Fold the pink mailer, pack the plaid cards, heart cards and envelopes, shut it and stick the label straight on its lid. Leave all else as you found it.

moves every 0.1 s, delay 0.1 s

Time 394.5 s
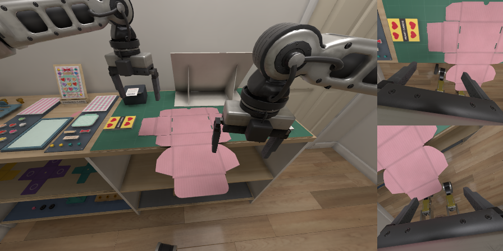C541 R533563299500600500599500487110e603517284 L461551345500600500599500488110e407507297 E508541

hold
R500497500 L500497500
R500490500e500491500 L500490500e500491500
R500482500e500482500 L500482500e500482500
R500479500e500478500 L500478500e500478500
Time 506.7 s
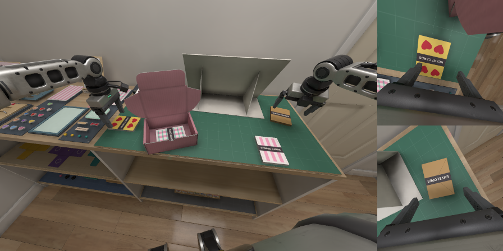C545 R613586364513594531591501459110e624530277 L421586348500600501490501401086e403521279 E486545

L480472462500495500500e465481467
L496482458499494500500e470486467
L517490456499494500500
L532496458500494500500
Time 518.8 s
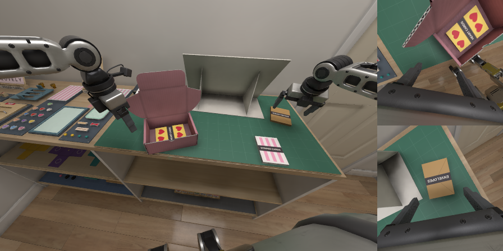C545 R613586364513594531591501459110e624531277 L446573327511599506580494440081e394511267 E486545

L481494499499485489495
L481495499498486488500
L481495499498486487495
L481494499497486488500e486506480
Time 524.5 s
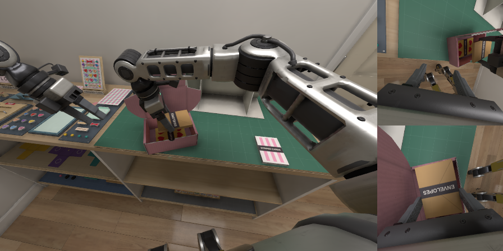C545 R479580337533594510526501403088e531523317 L427568325546588512588456483066e381517250 E486545

hold
hold
hold
hold
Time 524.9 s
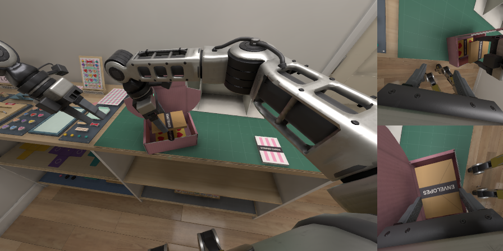C545 R478580337533594510525502403088e531523317 L427568325546588512588456483066e381517250 E486545

R500512503
R499525505
R499532504
R500530501e496512500
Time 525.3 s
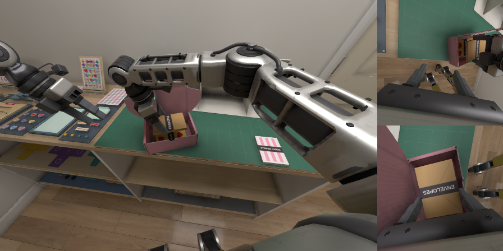C545 R478586338533594510525501403088e530528317 L427568325546588512588456483066e381517250 E486545

R500523500500500500500e497509499
R500514500
R500511500
R500509500
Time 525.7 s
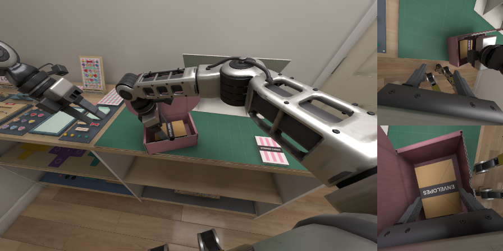C545 R478595338533594510525501403088e529531317 L427568325546588512588456483066e381517250 E486545

R500506500
R500502500500500500510
R500501500500500500507
hold
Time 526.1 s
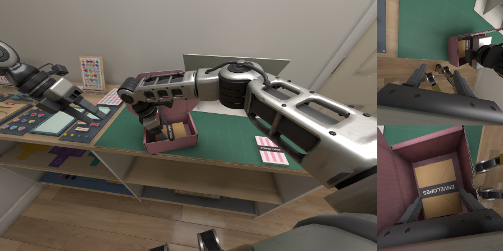C545 R478597338533594510525501403095e529532317 L427568325546588512588456483066e381517250 E486545

hold
R500497500
R500483500
R500467500501500500500
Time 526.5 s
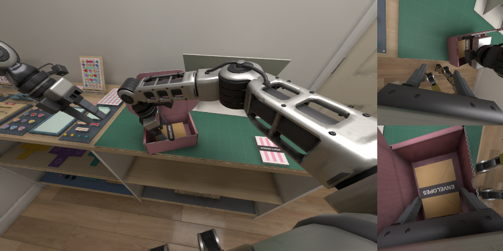C545 R478596338533594510525501403095e529531317 L427568325546588512588456483066e381517250 E486545

R500459500
R501461500501499501497
R507471500498494504500e518481504 L503497502
R514482501495488508496 L505494505501500500500
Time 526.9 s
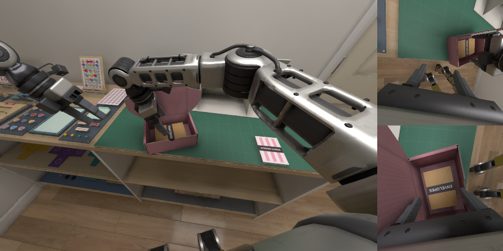C545 R478580338531594511527503404092e533522318 L427568325546588512588456483066e382517250 E486545

R517488501494486510500 L506493506
R517489501495485511497 L506493506501500500500
R516489500496485511500 L506493505502500500500
R517489500496485510496 L506493506
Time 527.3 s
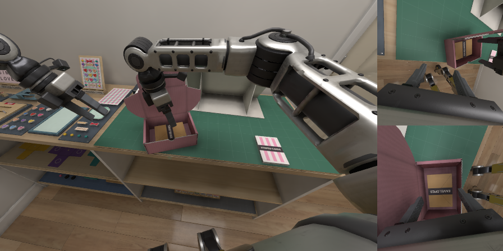C545 R486574339515598509546501411085e551520321 L430564328546588513588457483066e383515252 E486545

R517489501497485510500 L506493506501499500500
R517489501498485511496 L505493506501499500500
R517488500498485511500 L506493505
R517488500498485510497 L506493505501500500500
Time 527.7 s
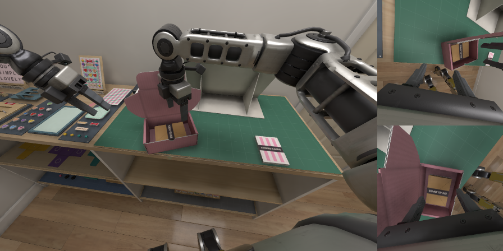C545 R493569339497600507564507424077e567521320 L432561330545588515589457483066e384514254 E486545

R516489501499485510500 L506493506502500500500
R516490502500484511497 L506493506
R515489503501484510500 L506493506501500499500
R513489504502484508500 L506493505501500499500
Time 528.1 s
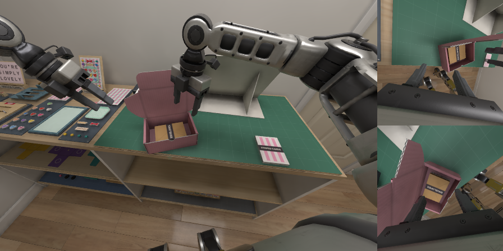C545 R500565340480598503578518440071e580524317 L435558333545587517589457482066e385513256 E486545

R511490506503483507500e518500493 L505494505
R510491507504483507500 L506494506501500500500
R509491508504483507500 L506494507501500500500
R508492509504483506497 L506495507502500500500
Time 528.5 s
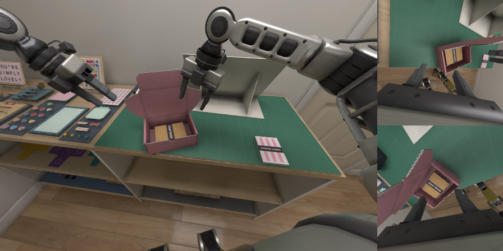C545 R504561342469595501588529462071e587525315 L437556335546587518588457481066e387512258 E486545

R507491510505483505500 L506495507
R506491510506482504500 L506495506
R506492510506482504500 L506495507501501500500
R506492511506483504500 L506496508
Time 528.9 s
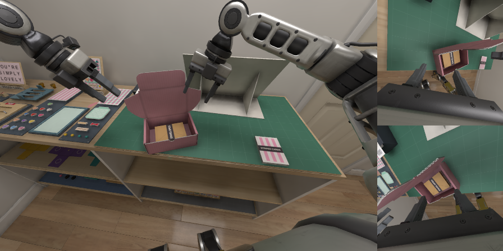C545 R508556347461592499592539492068e589527314 L440553339546587519588457480066e389512261 E486545

R506492511507483504500 L507497508501501499500
R506492511507483505500 L506497508501501499500
R505492511507483505500 L506498508
R504492511507483504500 L506498508501501500500
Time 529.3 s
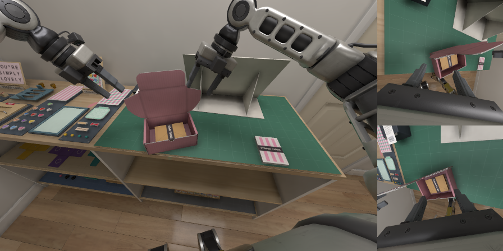C545 R510553351456590498588544516068e590528313 L443552342547586520588457478066e391511264 E486545

R503493511508484504500 L507498508501502499500
R502494512508484505497 L506499508501502499500
R500496515508483504500 L506499509
R496498516508483504500e490498504 L506499509501501500500
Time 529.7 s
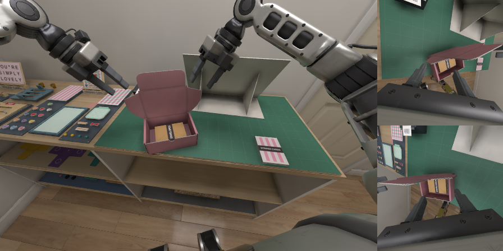C545 R511550356450587496578547541068e588528314 L445552345548585520587457476066e394512268 E486545

R492501518509484504500 L506499508501502500500e507498506
R490502519509485503500 L506499507e507498507
R493502512505490502500 L503499505e504499504
L501501502500501499500e502500502
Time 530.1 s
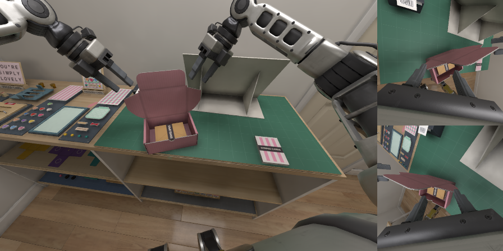C545 R508551364447585494564544563065e582528317 L448551349549585519586457473066e397511270 E486545

hold
L500499500500500500500
hold
hold
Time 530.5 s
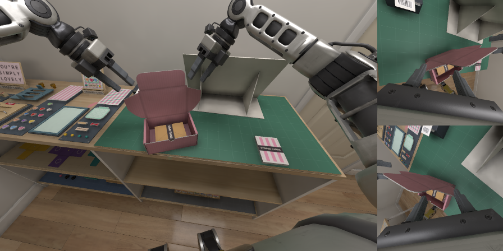C545 R507551364447584494563544564065e583528317 L448551349549585519586456473066e397511270 E486545

hold
hold
hold
L499500500
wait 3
R493511499 L507511501
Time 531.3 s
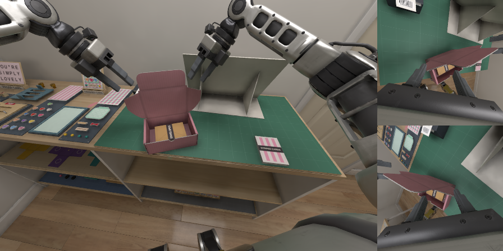C545 R507551364447584494563544564065e583528317 L448551349549585519586456473066e397511270 E486545

R486521497501500500500 L514521502501499500500
R483527496 L517527503
R485524496500501500500 L515524503500499499500
R491516498496505499500 L509515501497495498500
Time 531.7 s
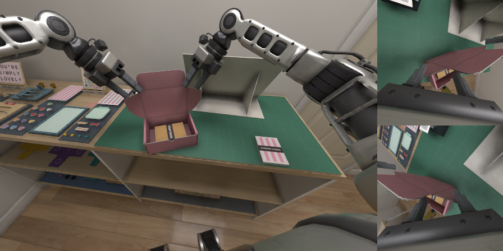C545 R501561362447585495563544564065e581532317 L453561350549585520586456474066e398515273 E486545

R497506499492509499497 L503506501493491497497
R500501499491511499500 L500501500491489497500
R501501500490512498495 L500501499490488497500
R500501500490512498500 L500500499491488497500
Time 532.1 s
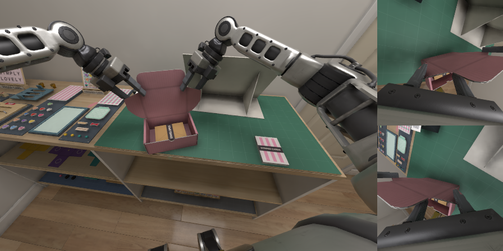C545 R500562362448585492573549548061e579533318 L454562350550585518586450493063e399516274 E486545

R500501499490512498496 L501500499491489498494e503495501
R500500498491512498500 L502500498491489498500
R499500497491511498479 L503499498491488497479
R496502495493510499500 L506501498492490498500
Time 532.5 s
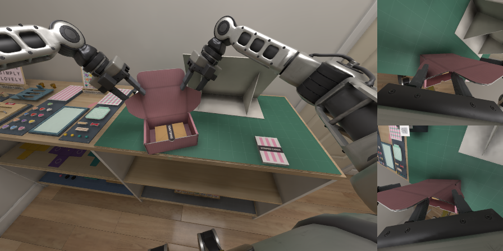C545 R501563361449585489581552526036e579532318 L455563349551585515583447516036e400514274 E486545

R491503493495508499488 L510503498495492498488
R492503493 L511503497
R494501494500501501488 L507502496500499499488
R496500495 L505501497501500500500
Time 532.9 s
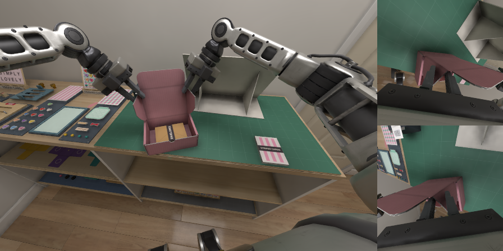C545 R498563359449585489583552520015e579533318 L459563348551585515582447522015e400514275 E486545

R500502496 L500502496
R499502497500500500500
R499502498 L500502499500500500500
hold
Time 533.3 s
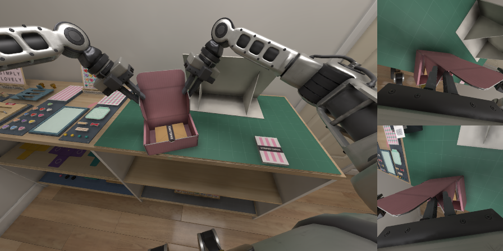C545 R498563358449585491583552520015e580533318 L459563347550585516582447522015e399513274 E486545

hold
R500503493507500502500 L501504494507500501500
R502504487514500504500 L502505487514501503500e483493482
R503505482516499505500 L503506483516501504500e481490477
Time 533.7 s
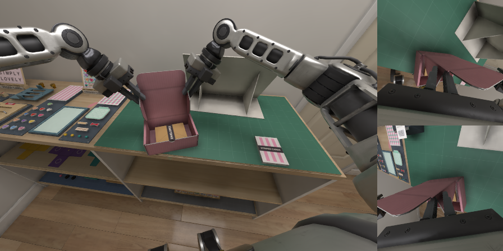C544 R499563355446584500582552525015e586534315 L459563345548584525584447516015e396512270 E486545

R503507483516499504500 L503508484516501504500
R503508483516499504500 L503509484516501504500
R503510483516498504500 L503511484516501504500
R503512483516498504500 L502513484516501504500
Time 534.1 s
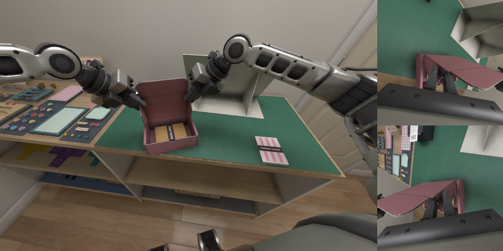C544 R501565349441579520578549539015e597536309 L461565338543578545587451502015e390508261 E486545

R502513483516498503500 L502514485516501505500
R502515484516498503500 L502516485516501505500
R501516486516498503500e518505484 L503517486516502504500
R501517487516499503500e515507485 L503518488515502504500e490526496
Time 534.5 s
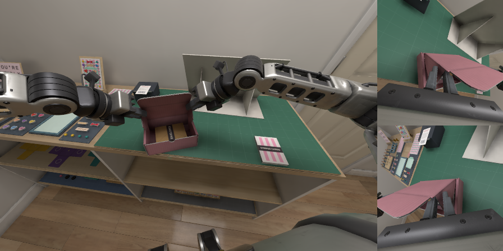C544 R502570342437568537575541551015e605539302 L462570332539568562590459489015e386510257 E486545

R500517489516499503500 L502518490515501504500e491532497
R500517490516498504496 L502518492516500504500e491537497
R499517492516498504509 L502518493516500504500e494540498
R499516493516499504500e504510491 L501517494516501504500e495539496
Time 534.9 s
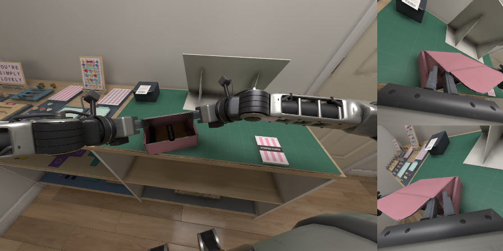C544 R503576338434554552573531561015e610544296 L464576327535554577593469480015e383524255 E486545

R500514492514499504513e506518486 L500515494515501503513e496534494
R506507489507498502500 L496507488508501501500e494518487
R516499487499498500500 L491498482499501499500e490497480
R519493487494497499500 L489493481494503498500
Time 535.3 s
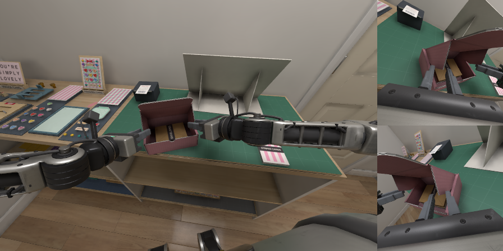C545 R507579333431545557571527565028e615546289 L462579322535545582593473475028e380532249 E486545

R517494490492496498500 L489493484492504498500
R516493493492495498500 L489493487492504498500
R515494494492496499500 L490493488492504497503
R509497498492498499500 L494493494492502492500
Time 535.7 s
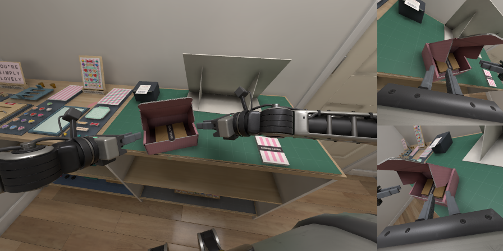C545 R514576330429553547568533566028e621537283 L458576316541553574591467474031e376525239 E486545

R503500503492499499500 L498493501491500487500
R501502506492500499500 L500494505490498484500
R501503505492501499500 L500493505491498484503
R501502504493501499500 L500493504491498485500
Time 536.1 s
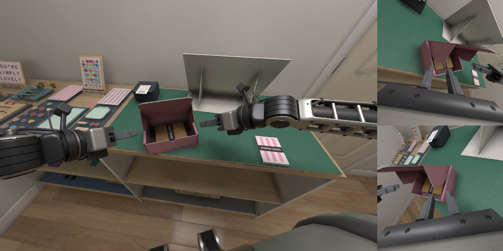C545 R515576331430559540568539562028e620536284 L457573317551552568581445481034e376522236 E486545

R501502505493501499497 L499493504490498485500
R500502506492500499500 L500494504489498485500
R501502505493500499500 L500494504490499486500
R501501503496501500500 L500496503494499491500e503489504
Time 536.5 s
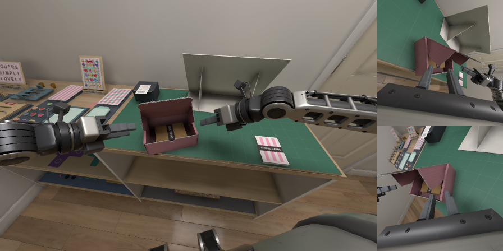C545 R515577334431564534569544557025e619536286 L457570318561549562567427492034e377514237 E486545

Le498507498
R499500499 Le495516494
Le497516496
Le497517496
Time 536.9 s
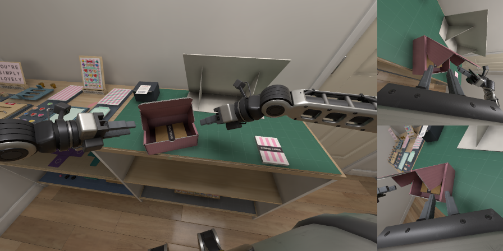C545 R515577334431564534570545556025e619536286 L457570319562549561565425494034e376519235 E486545

Le496517494
Le498518496
Le499517497
Le498515496
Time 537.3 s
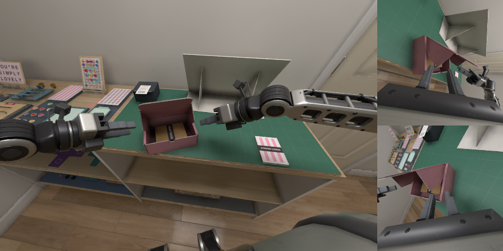C544 R515577334431564534570545556025e619536286 L457570319562549561565425494034e375526234 E486545

Re500500500 L500500500e499516496
Le500515497
Le501515498
R500501501499500499500 L500499501499500498503e500513497
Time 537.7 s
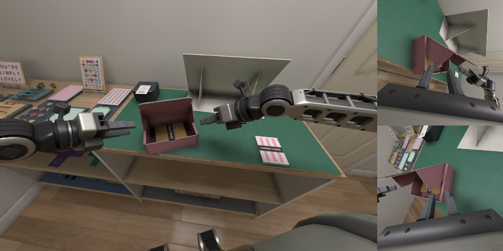C545 R515577334431565534570545556025e619536286 L457569319562549561565425494034e375532232 E486545

R501501503496500499500 L500496502494499492500e501507500
R501502505493500499497 L499495504490499488500
R501502506492501499500 L500493505489499486500
R501501505493501499500 L500492504489499485500
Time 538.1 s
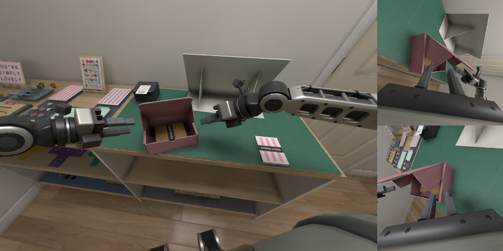C545 R515577335433568528571548551022e617536289 L457567320568546557553415504037e375535232 E486545

R501502504493501499500 L500493504488499485500
R501502505493501499497 L500493504488499486503
R501502506493501498500 L500493504488499486500
R500502505493501498500 L500493504488499486503
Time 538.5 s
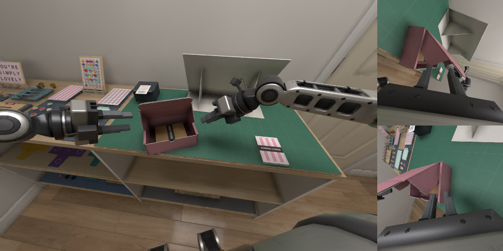C545 R516578337434572522572552545019e615537291 L457564322577539550534408520040e375537233 E486545

R500502505493501498500 L500493504488500487500
R501502505493501499500 L500493504488500487500
R501501505493501499500 L500493504487500487500
R501501505492501498496 L500493504487500487500
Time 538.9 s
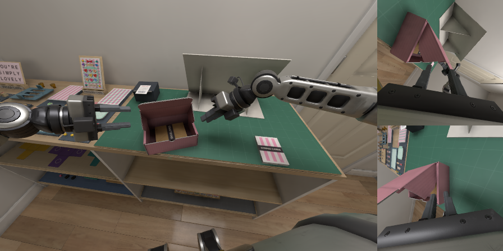C545 R516579340436576515574555539019e613537294 L457561323584532544516408537041e376540236 E486545

R500502505492501498500 L500493505487501487500
R499503504493501498500 L500493505487501487504
R499503504493501498500 L500493504487501488500
R499502504493501498500 L500493504486501488500e505512507
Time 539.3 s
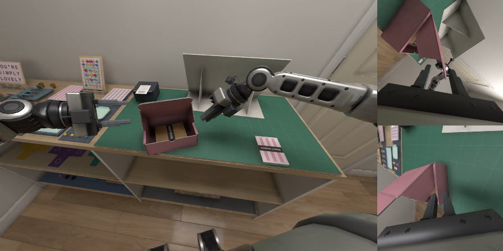C545 R516580342439579506577557530015e610538298 L457558326590522537497417556045e378543239 E486545

R498502503493501498500 L499493504486501488500e506515507
R497503502493500498497 L500494504486502488500e506514508
R496504502493500498500 L500493504487502488500e506513508
R494504501493499498500 L500493505487502489504e507514508
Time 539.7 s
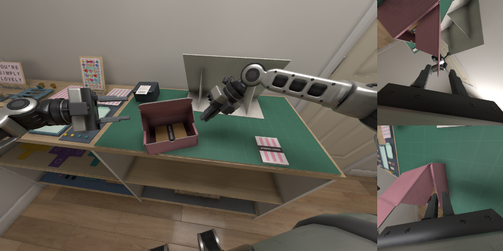C545 R514581343441581499578557525012e606538302 L456555327594514532487430570045e380549242 E486545

R492504500493499498500 L500493504486503489500e507513508
R490504498493498498500 L500493504486503489503e508513509
R490504498493498498500 L500493505486503489500e509514509
R491503498494498499500 L499494504488503490500e507510507
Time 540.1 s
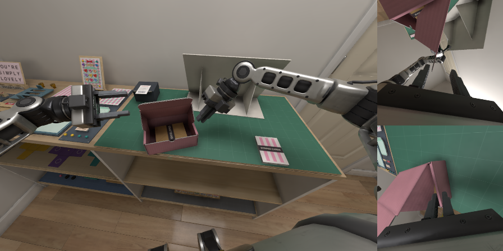C545 R511583342444582489580557521012e600539306 L456552329597504526480449583050e383555246 E486545

R495502499 L500497502e504506504
hold
L500500500500500500500
L500500500
R499502500 L502502497502500501494
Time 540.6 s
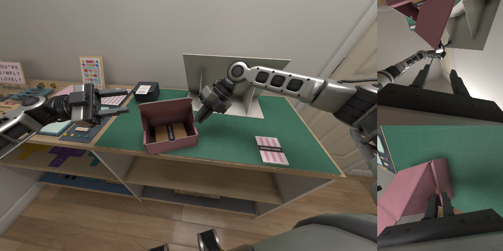C545 R509583342444582486580557520012e599539307 L456551330597500524479455587050e384556247 E486545

R497506500500499500500 L506506491509499502500e501510491
R495510500 L510509488513498503489e503517488
R495512500500499500500 L515508490512498503500e505518491
R497513500 L519505495509499502492e507515498
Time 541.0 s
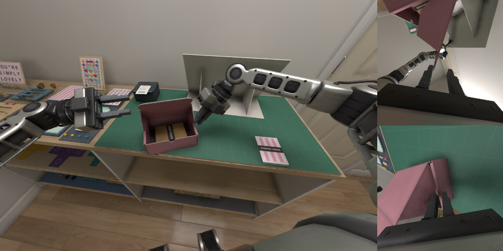C545 R508586342445582486579557521012e597541308 L459554326597500526479443580034e385562243 E486545

R498513500 L522503500505500501500
R499511500 L520501503
L511500504
hold
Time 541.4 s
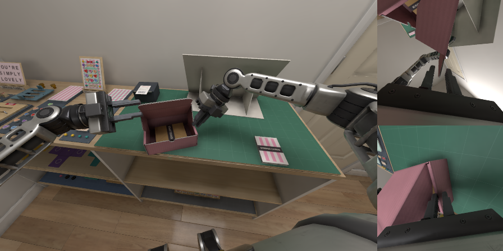C544 R507589342443581486578558521013e597542308 L468555326597500526480438576026e388565246 E486545

hold
L500501501499500500474
hold
L499501501500500500500
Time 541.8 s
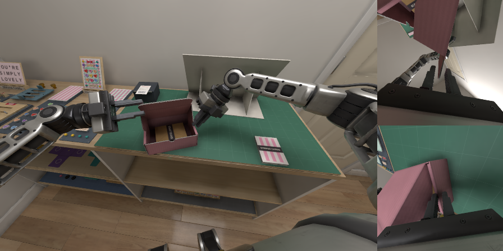C544 R507589342443581485578559521013e597542308 L468555327597500526480438576002e388565246 E486545

L499500501
hold
L500502500506499501500
L500504498513499503500
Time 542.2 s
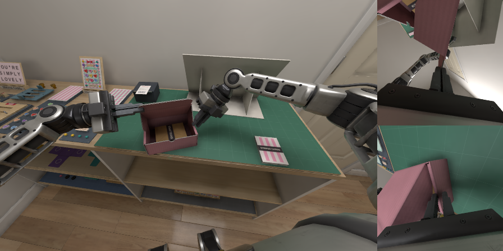C544 R507589342443581485578559521013e597542308 L468555326597501526480437575002e388565246 E486545

L500505497517500504500
L500505497517500504500
L500506497517500504500
L500506498518500504500
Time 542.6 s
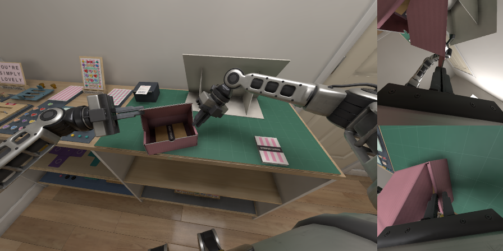C544 R507589342443581485578559521013e597542308 L468557325597500526485420559002e389568244 E486545

L500506498518499504500
L500506499518499504500
L500506499518500504500
L500506500518500504500
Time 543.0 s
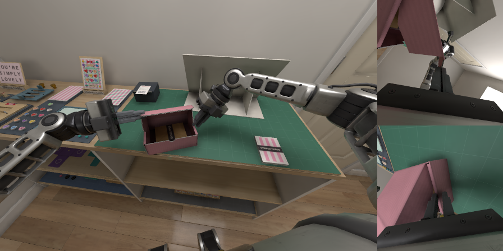C544 R507589342443581485578559521013e597542308 L469559323597500526491407536002e391571242 E486545

L500507500518500504500
L500507500518500504500e502505496
L500507500518500504500
L500507500518500504500
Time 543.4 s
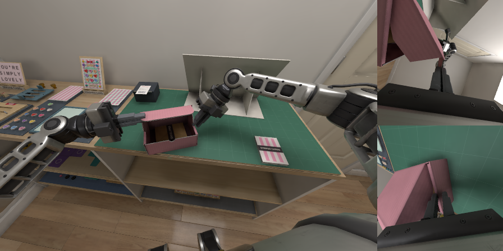C544 R507589342443581485578559521013e597542308 L469562322597500526497401511002e392574241 E486545

L500507500518500504500
L500507501517500504500
L499506502517500504500
L499507502518500504500
